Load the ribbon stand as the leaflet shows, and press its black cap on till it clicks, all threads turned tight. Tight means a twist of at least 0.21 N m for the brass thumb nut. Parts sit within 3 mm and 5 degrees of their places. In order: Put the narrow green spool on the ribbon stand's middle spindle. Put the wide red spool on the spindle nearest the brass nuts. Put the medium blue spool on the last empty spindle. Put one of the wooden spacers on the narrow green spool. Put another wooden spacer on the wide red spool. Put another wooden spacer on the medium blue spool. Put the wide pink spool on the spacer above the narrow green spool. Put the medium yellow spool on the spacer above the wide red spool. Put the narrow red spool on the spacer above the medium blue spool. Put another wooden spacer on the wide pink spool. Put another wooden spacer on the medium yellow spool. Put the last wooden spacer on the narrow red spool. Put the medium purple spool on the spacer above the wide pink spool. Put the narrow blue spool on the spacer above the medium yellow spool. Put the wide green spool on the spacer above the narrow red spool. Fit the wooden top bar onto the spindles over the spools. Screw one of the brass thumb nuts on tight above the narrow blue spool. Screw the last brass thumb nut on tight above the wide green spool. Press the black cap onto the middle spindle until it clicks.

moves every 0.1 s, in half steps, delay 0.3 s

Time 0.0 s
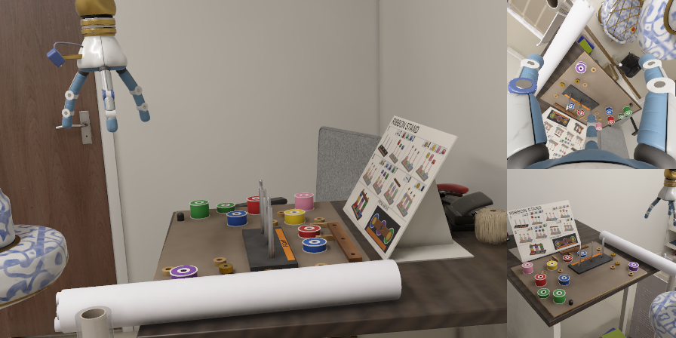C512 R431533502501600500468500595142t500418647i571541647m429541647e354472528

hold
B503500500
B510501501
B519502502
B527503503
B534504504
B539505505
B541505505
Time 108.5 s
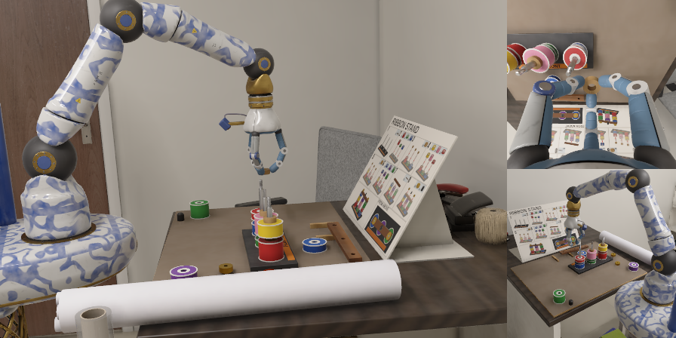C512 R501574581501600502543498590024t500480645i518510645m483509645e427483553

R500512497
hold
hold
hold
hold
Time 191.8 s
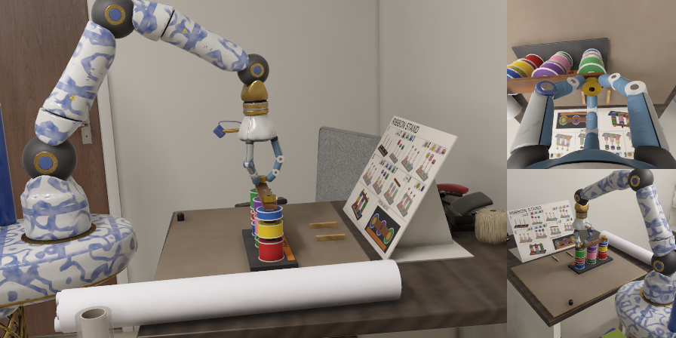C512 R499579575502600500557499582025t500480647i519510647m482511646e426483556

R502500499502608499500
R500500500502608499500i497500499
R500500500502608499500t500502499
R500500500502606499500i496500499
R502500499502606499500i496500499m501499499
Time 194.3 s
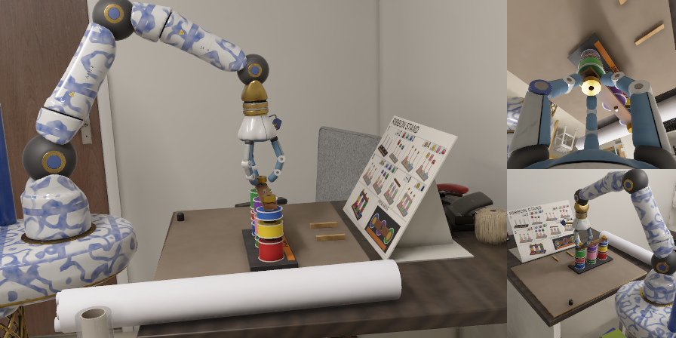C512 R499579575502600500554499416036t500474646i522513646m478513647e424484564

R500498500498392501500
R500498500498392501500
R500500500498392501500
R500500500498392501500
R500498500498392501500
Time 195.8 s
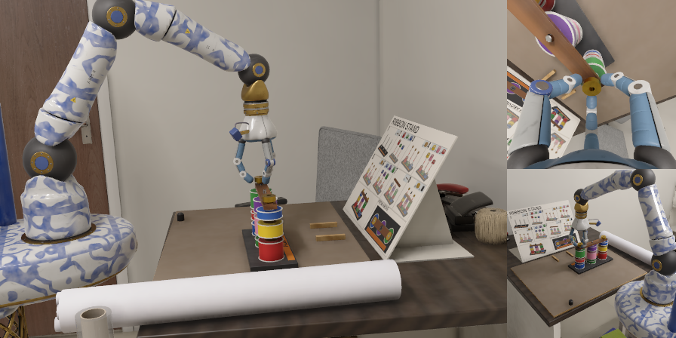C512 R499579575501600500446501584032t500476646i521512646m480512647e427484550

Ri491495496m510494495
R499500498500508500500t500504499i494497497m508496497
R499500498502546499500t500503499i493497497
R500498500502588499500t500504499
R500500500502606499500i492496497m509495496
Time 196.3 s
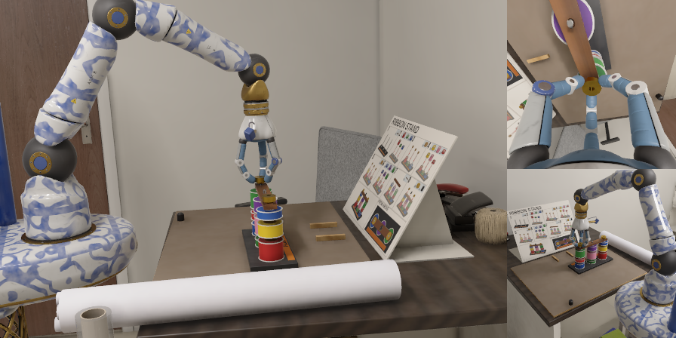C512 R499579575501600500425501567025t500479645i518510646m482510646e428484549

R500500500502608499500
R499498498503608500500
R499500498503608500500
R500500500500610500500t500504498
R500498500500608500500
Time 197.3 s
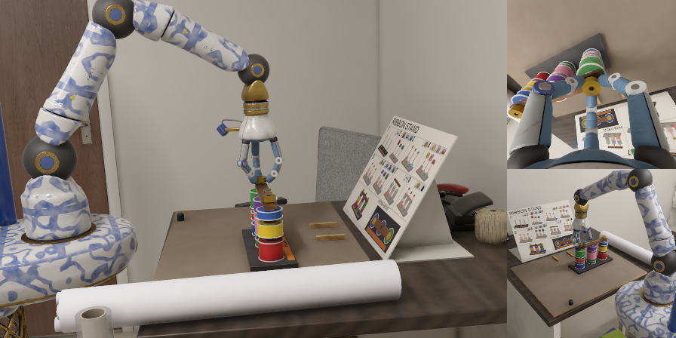C512 R499579575502600500583499556025t500479645i518510646m482510646e425483557

R499498498502608499500
R499498498502608499500
R500500500502608499500
R500500500502610499500
R500498500502608499500
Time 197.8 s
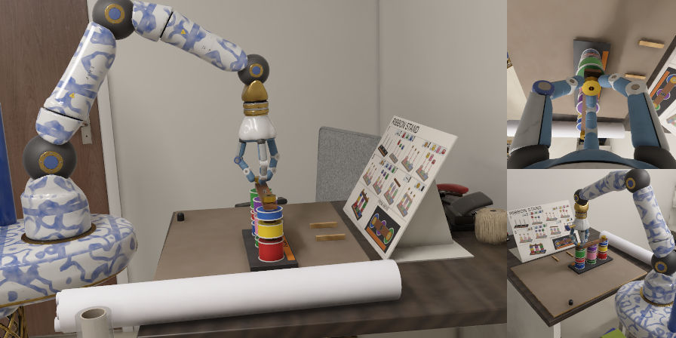C512 R499579575502600500590498457025t500479645i518510646m482510646e424483562

R500500500502608499500
R500500500502608499500
R500498500502608499500
R500500500502610499500t500504499i494498498m507497497
R500500500500610500500t500501499i498499499m502499499
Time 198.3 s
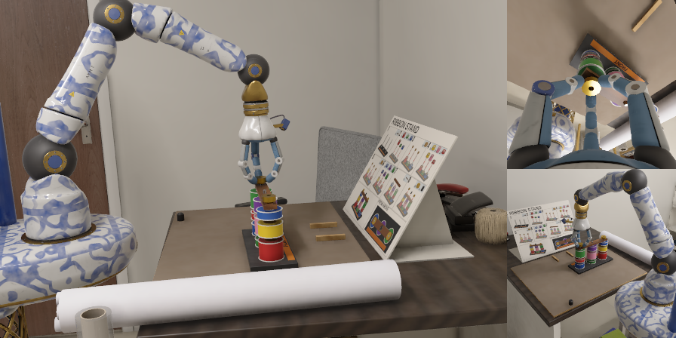C512 R499579575502600500508500400025t500479645i518510646m482509646e423484567

R500500500500594500500t500499500i501500500m499500500
R500500500500514500500t500499500i501501500m499500500
R499498498500432500500t500498500i501501500m499501500
R500498500498398501500i501501500m499501500
R500500500498392501500
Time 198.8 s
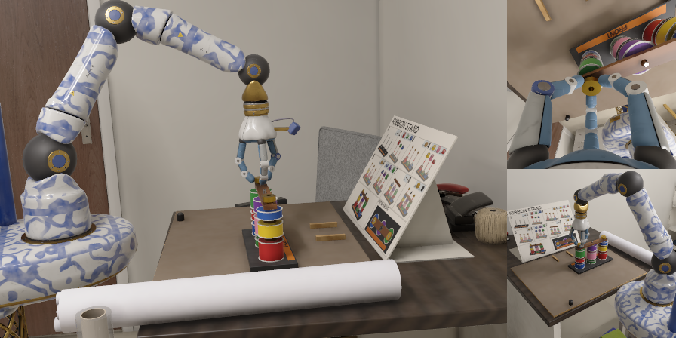C512 R499579575502600500420501439028t500478645i519510646m481510646e423485572

R500500500500392500500
R500500500500392500500i501501500m498501500
R500500500497390500500t500499501i502501500m498502500
R500500500497390500500
R500498500498392501500t500498501
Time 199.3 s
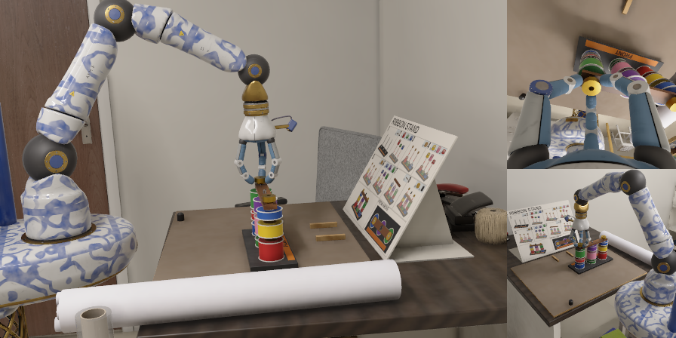C512 R499579575502600500494500400031t500476645i520511646m480511646e423484567

R500498500500392503500
R500500500498392501500i501501500
R500500500500392500500
R500500500498392501500
R500500500498392501500
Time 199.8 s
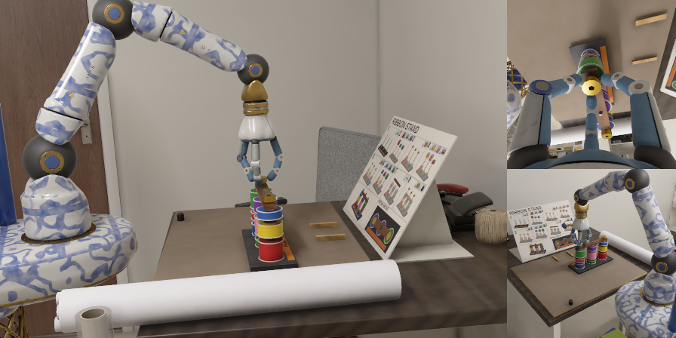C512 R499579575502600500584498445035t500474646i522512646m478513646e424483562

R500500500498392501500
R499498498498392501500
R500498500498392501500
R500500500498392501500
R500500500498392501500
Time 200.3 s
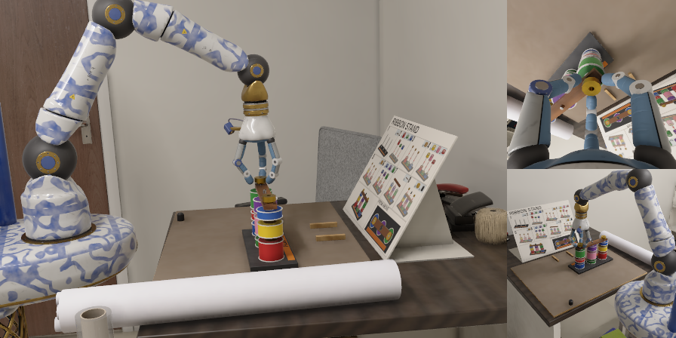C512 R499579575502600500584498554036t500474646i523513646m478513646e425483557

R500500500498392501500
R500500500498392501500
R500500500498392501500t500503500i499499500m502499500
R500500500500392500500t500505500i497498500m504498500
R500500500500398500500
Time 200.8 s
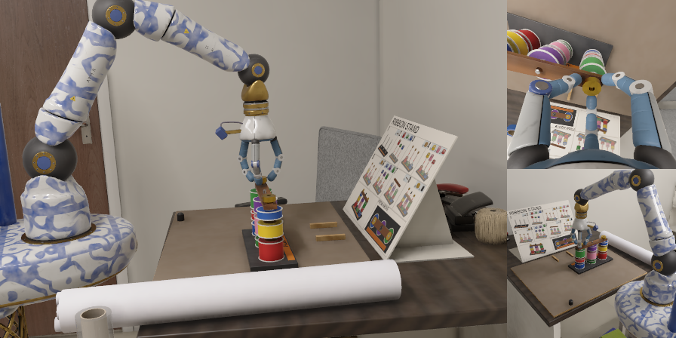C512 R499579575501600500507500600036t500474646i523513646m478513646e426483553

R500500500498438501500t500503500i497498500m503498500
R500500500500480500500t500501500i500501500m501499500
Rt500503499i496498499m505497498
R499498498500500500500t500504498
hold
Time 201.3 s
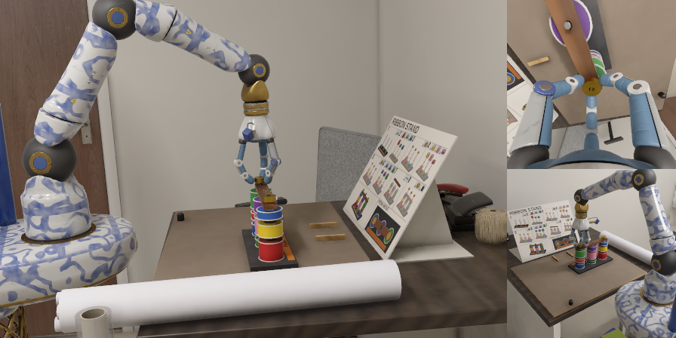C512 R499579575501600500426501568029t500479647i520511646m481511647e428484549

R500500500500508500500t500504499i497498499m506497498
R500500500500548500500t500505498i496498498m507497497
R500500500502588499500i495497498m507496497
R500498500502606499500t500505498
R499498498502608499500t500506498i493497497m507494497
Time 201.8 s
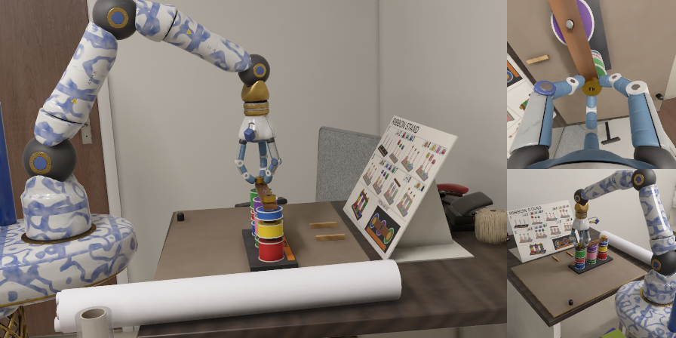C512 R499579575501600500427501568026t500480646i518511646m481511646e428484549

R500500500502608499500i492497497m508493496
R498498501502608499500t500507497i491497496
R500498500503608500500
R500500500503608500500
R500498500500608500500
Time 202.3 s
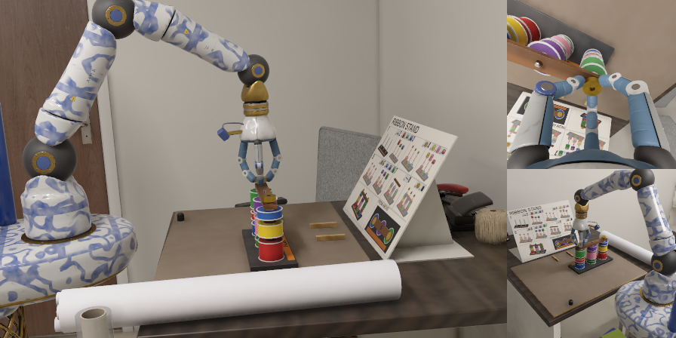C512 R499579575502600500524499597025t500480646i519510646m483511646e426483554

R500498500500608500500
R500500500502610499500
R500498500502610499500
R500498500502608499500
R500500500502608499500
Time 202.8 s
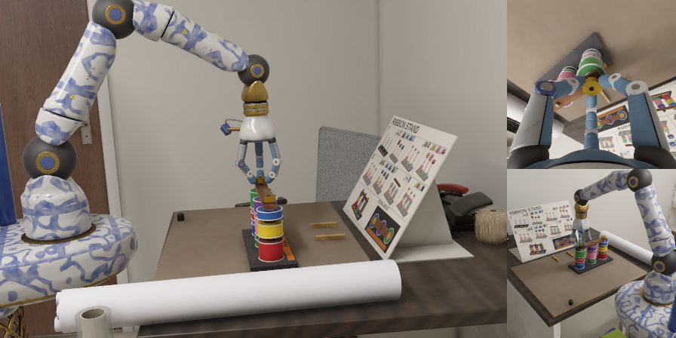C512 R499579575502600500592499538024t500480646i518510645m483510646e425483558

R500498500502608499500
R502498499502608499500
R500500497502608499500
R499500498502608499500
R500498500500608500500
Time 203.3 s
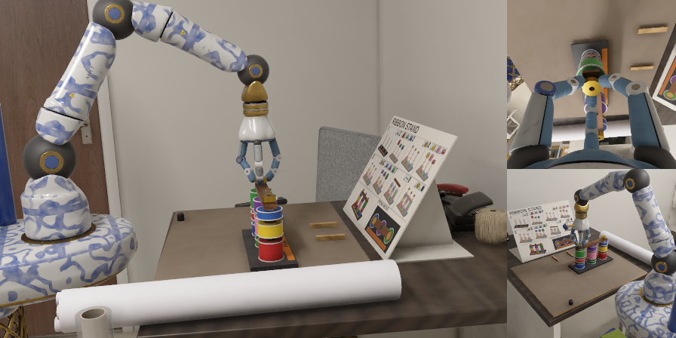C512 R499579575502600500579499439025t500480646i518510645m483510646e424483563

R500498500500608500500
R499500498502610499500
R499500498502610499500t500505498i494498498m506495497
R499500498502608499500t500502499i498499499m502498499
R499498498500592500500t500499500i500501500m499500500
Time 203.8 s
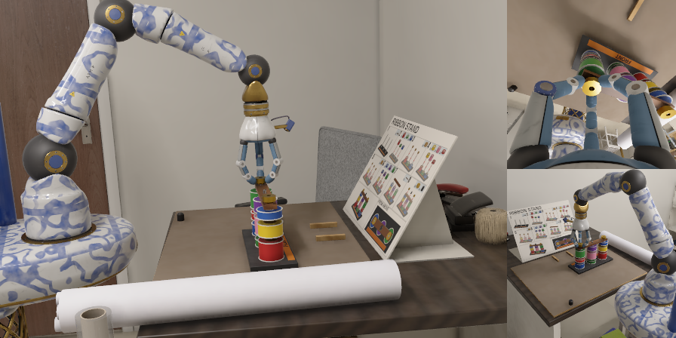C512 R499579575502600500477500403025t500480646i518510645m483510646e423484569

R499498498500516500500t500499500i501501500m499501500
R500500500500434500500t500499500i502502500m498501500
R500500500498398501500t500498500i503501500m498502500
R500500500497390500500i502501500
R500498500498390501500i501500500
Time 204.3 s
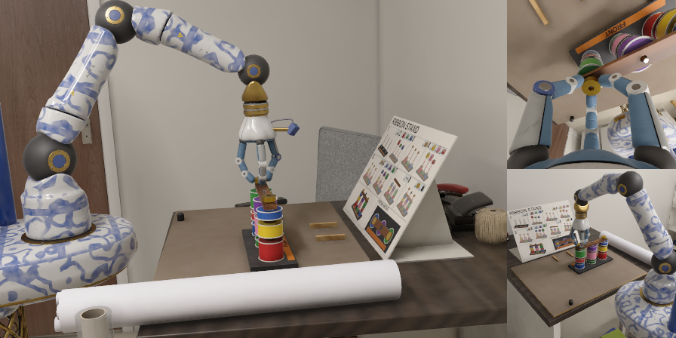C512 R499579575502600500424501435027t500478646i519511646m481510646e423485572

R500498500498392501500t500498500m498501500
R500500500500392500500i501501501
R500500500500392500500
R500498500498392501500
R500498500498392501500
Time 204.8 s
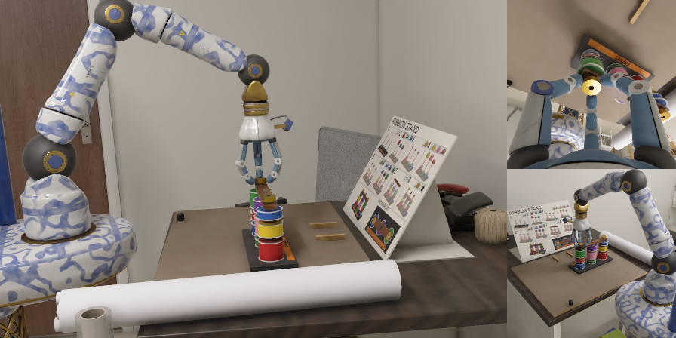C512 R499579575502600499515499401032t500476646i521512646m479512646e424484566

R500500500498392501500
R500500500498392501500
R500500500500392500500
R500498500500392500500
R500498500498392501500
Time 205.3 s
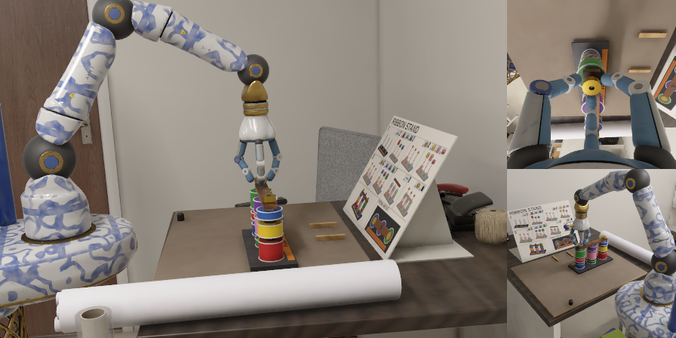C512 R499579575502600500593498464035t500474647i522513647m478513646e424483561

R500500500498390501500
R500500500498392501500
R499500498498392501500
R500500500498392501500
R500500500498392501500
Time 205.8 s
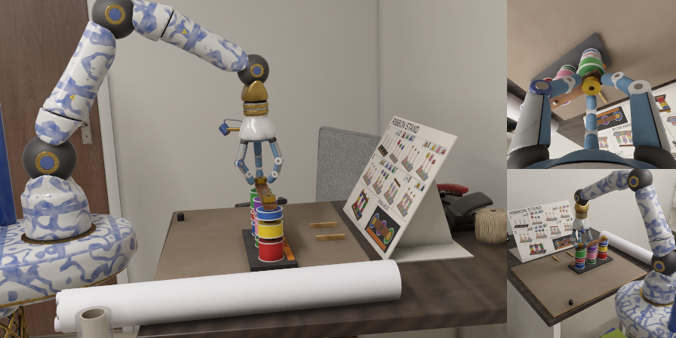C512 R499579575502600500571498570035t500474647i522513647m478513646e426483556

R500498500497390500500
R500498500500392500500t500503500i498499500m502499500
R500500500498392501500t500505500i496498500m504498500
R500500500498400501500i496498500
R500500500500438500500t500502499i497499499m502499499
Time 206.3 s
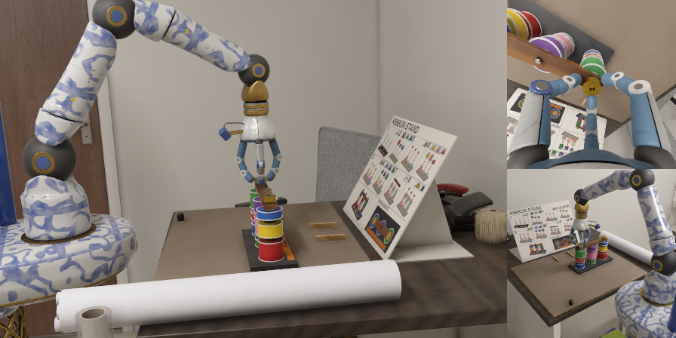C512 R499579575502600500475500597035t500474647i522513647m478513646e427484551

R500500500t500505498i493496497m507496497
R500500500500498500500t500506497i492495496m509495496
Rt500505499i494496498m507497498
R500498500500508500500
R500498500500546500500t500504499
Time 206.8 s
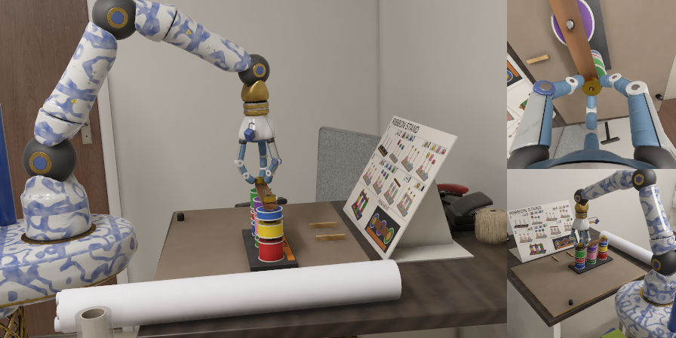C512 R499579575501600500425501567027t500479646i518511646m481511646e428484549

R500500500502588499500
R500500500502606499500i493497497m506495497
R499500498502608499500t500505498i492497497
R500500500502608499500i491497496m506494496
R500498500502610499500
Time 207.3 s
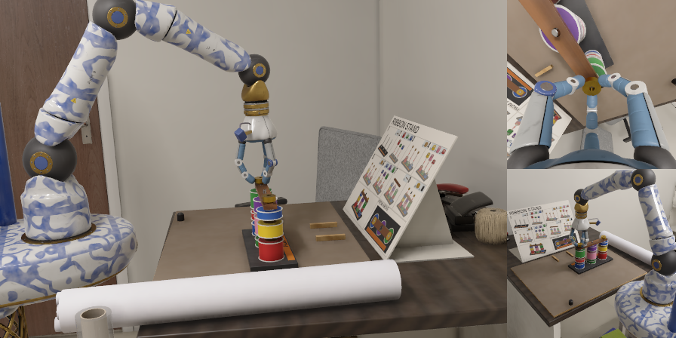C512 R499579575502600500453500588025t500480646i518510646m482511646e427484550

R500500500503608500500
R500500500503608500500t500506497i490497496m507494497
R500498500500608500500
R500498500500610500500
R500500497502610499500
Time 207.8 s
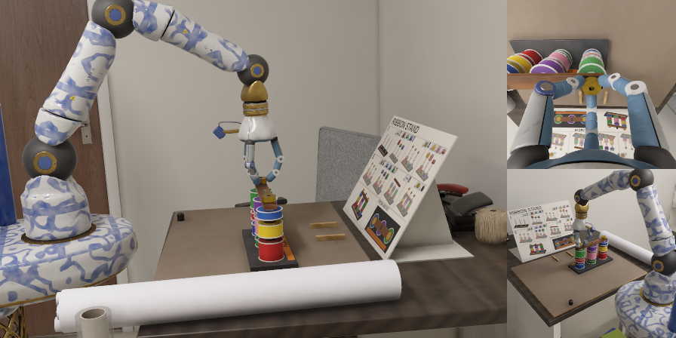C512 R499579575502600501552499585025t500480646i518510646m482511646e426483555

R500500497502608499500
R499498498502608499500
R499500498502608499500
R499500498502608499500
R499498498502608499500
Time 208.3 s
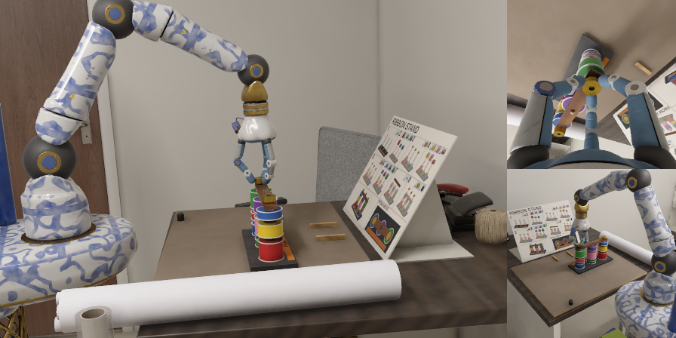C512 R499579575502600500600498497025t500480646i518510646m482510646e425483560

R499500498502608499500
R499500498500608500500
R499500498501610502500
R499500498503610500500
R499498498502608499500
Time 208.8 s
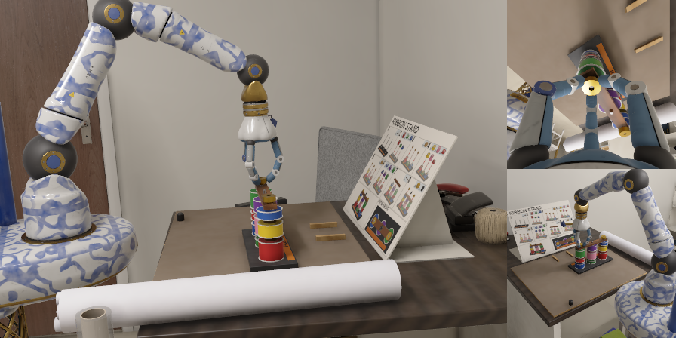C512 R499579575502600500548499412025t500480646i518510646m482510646e424484564

R499500498500608500500t500505498i492499497m505495497
R499500498500608500500t500502499i497500499m502499499
R499500498500594500500t500499500i501500500m500501500
R500500500500516500500t500499500i502501500m499501500
R500500500500434500500t500499500i502501500m498501500
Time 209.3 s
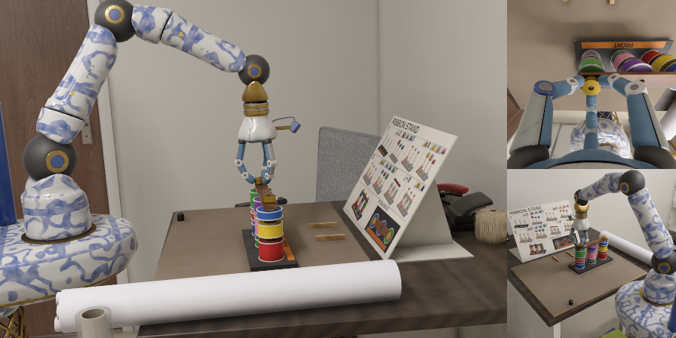C512 R499579575501600500439501421025t500479646i517510646m482510646e423485571

R500500500500396500500t500498500i502501500m498501500
R500498500497390500500i502501500m498501500
R500498500497392500500i502501500
R500500500500392500500t500499500i502501500m499501500
R500500500500392500500t500499500m499501500
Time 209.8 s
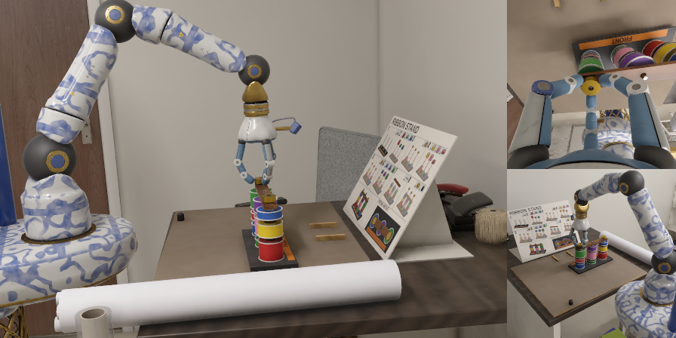C512 R499579575501600500454501411030t500477646i520511646m480511646e423485569

R499500498498390501500t500499500i501501500
R500500500498390501500t500499500
R500500500498392501500
R500498500498392501500
R500498500498392501500
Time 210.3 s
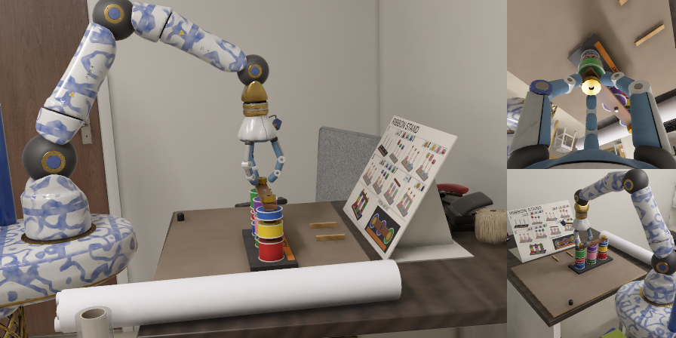C512 R499579575502600500563499422034t500475646i522512646m478512646e424483563

R500500500498392501500
R500500500498392501500
R500500500500392500500
R500500500500392500500
R500500500498392501500
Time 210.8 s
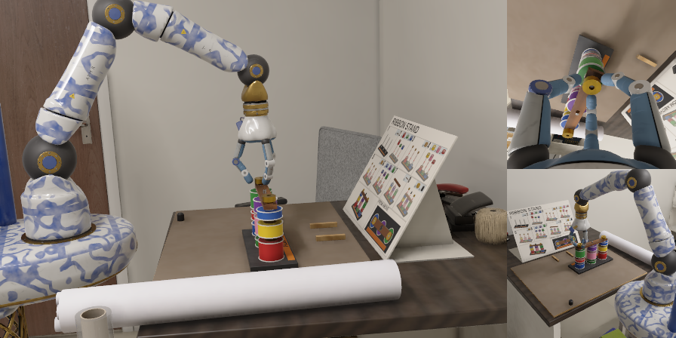C512 R499579575502600500599498515035t500474646i522513646m478513646e425483558

R500500500498392501500
R500498500498392501500
R500498500498392501500t500502500i498499500m502499500
R500500500497392500500t500504500i496498500m504498500
R500500500497400500500
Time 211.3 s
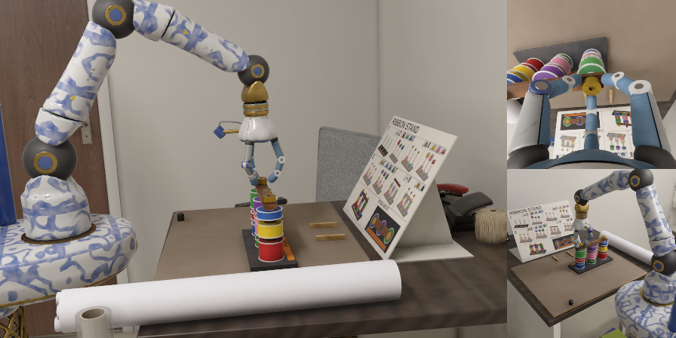C512 R499579575502600501546499589035t500474646i522513646m478513646e426483555

R500500500498438501500t500501500i499500500m501500500
R500500500500478500500t500503499i495497498m505497498
Rt500505498i492495497m508495497
Rt500506498i492495496m509495496
R500500500500510500500i492496496
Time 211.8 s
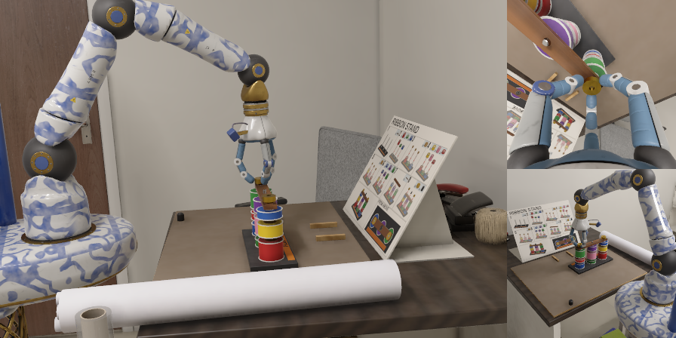C512 R499579575502600500460501592029t500478646i519511646m480511647e427484551

R499500498501548502500t500505498
R499500498503588500500
R500498500502604499500
R500498500502608499500
R500500500502610499500m508495496
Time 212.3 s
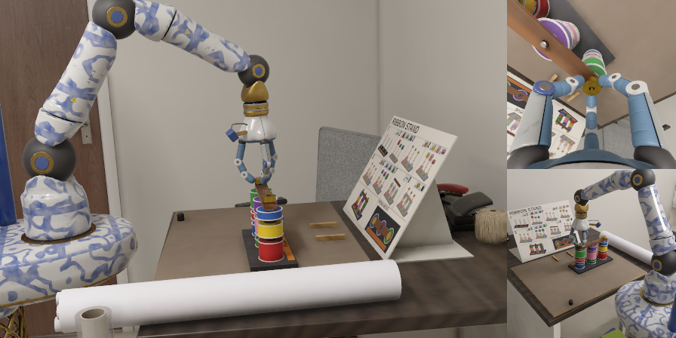C512 R499579575501600500474500596026t500480646i518510646m482510646e427484551

R500498500502608499500
R500498500503608500500
R500500500503608500500
R500500500502608499500
R500498500502608499500
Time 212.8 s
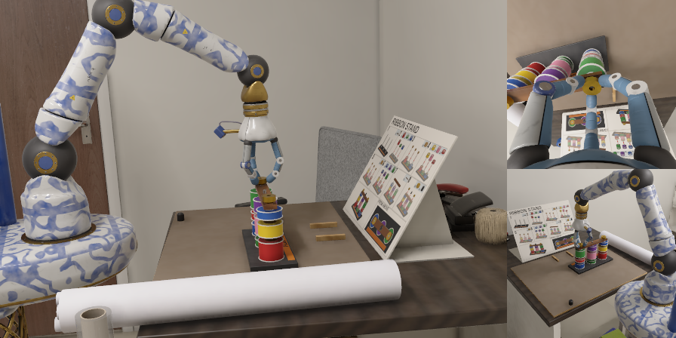C512 R499579575502600500569498572026t500480645i519510646m482510646e426483556

R500498500502608499500
R500500500502610499500
R500500500502610499500
R500498500500608500500i491498497
R500498500501608502500
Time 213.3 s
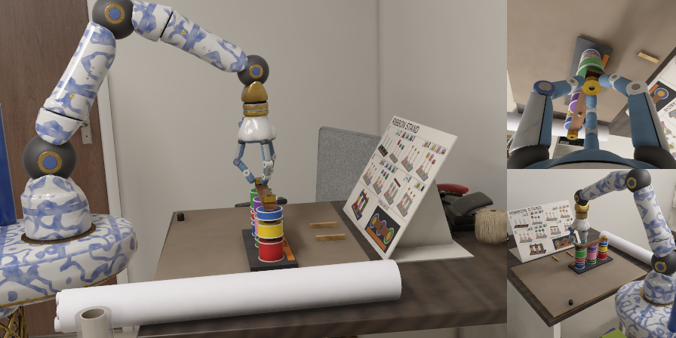C512 R499579575502600500597498477026t500480646i519510646m482510646e424483561

R500500497502608499500
R500500497502608499500
R499498498502608499500
R499498498500608500500
R499500498500608500500t500504499i494498498m506497498
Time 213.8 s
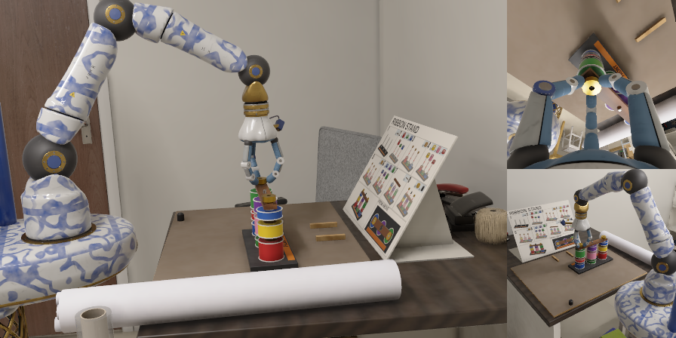C512 R499580575502600500528499404026t500479646i518510646m482510646e424484566

R500500500502610499500t500502499i498499499m502499499
R499500498502594499500t500499500i501500500m499500500
R499500498500514500500t500499500i501501500m499501500
R500500500498432501500t500498500i501502500m498501500
R500500500498398501500i501501500
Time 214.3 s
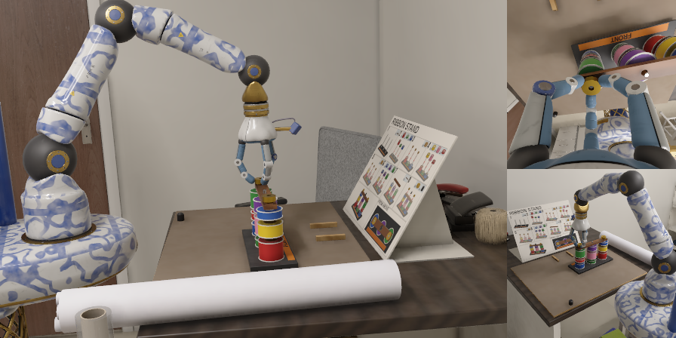C512 R499579575502600500431501428026t500479646i519510646m482510646e423485571

R500498500497392500500i501501500
R500498500499392498500
R500500500500390500500t500499500i501501500m499501500
R500500500498392501500i502501500
R500500500498392501500t500498501m499502501
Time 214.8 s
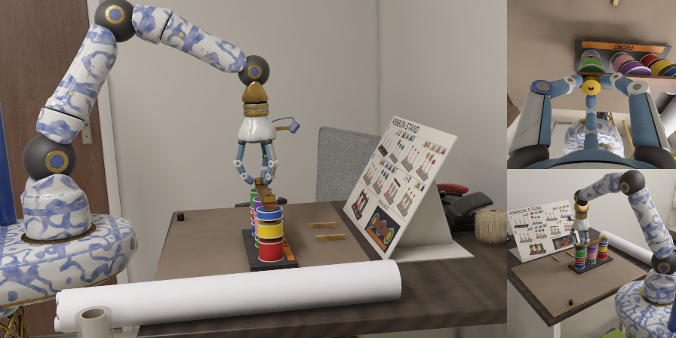C512 R499579575502600499473500404031t500476646i520512646m480511646e423484568

R500500500498390501500m499501501
R500498500498392501500
R500498500498392501500
R500500500498392501500
R500500500500392500500
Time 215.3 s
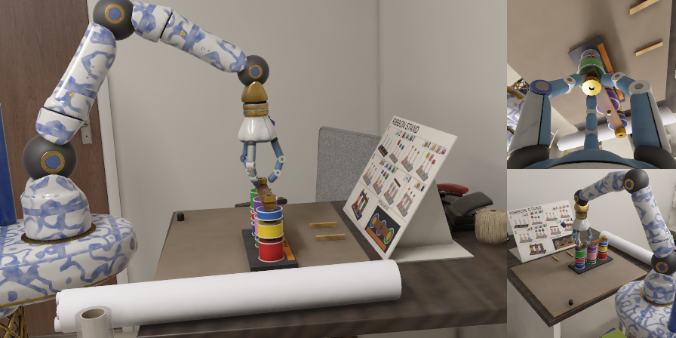C512 R499580575502600500570498429035t500474647i522513646m478513647e424484563

R500500500500390500500
R500500500498392501500
R500500500498392501500
R500500500498392501500
R499498498497392500500
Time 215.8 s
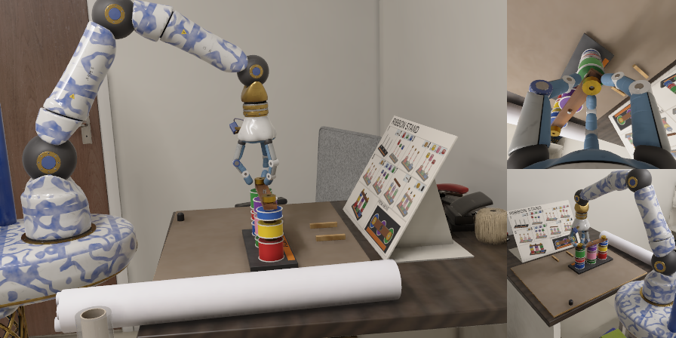C512 R499579575502600501597498525036t500474647i522513646m478513647e425483558

R500498500498392501500
R500500500498392501500
R502500499498392501500
R500500500498392501500t500504500i499499501m503498500
R500500500498390501500t500506500i497498501m504498500
